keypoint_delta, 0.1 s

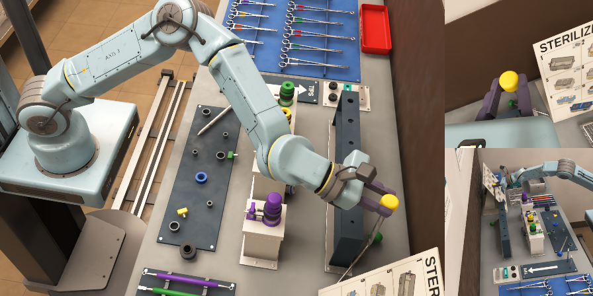R 281 649 393, 89 29 -35, -37 4 -93, 28. Base. Camera 917, 0 77 63, 100 0 0

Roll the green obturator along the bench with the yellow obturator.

R469516469495494488519491539 B500500500
